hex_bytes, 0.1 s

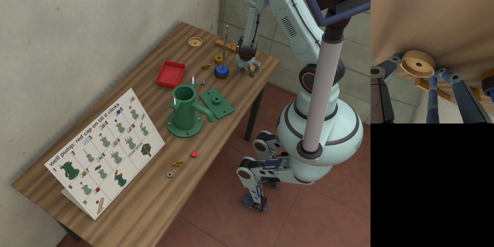R 293 1162 1234, 9 87 49, -98 -1 20, 44, tips 0 -71 146, 4 7 147, -8 7 147. Base. Camera 1897, 0 80 60, 100 0 0

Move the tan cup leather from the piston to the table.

800800800800800800A168007B67E1800800800800800800800800800
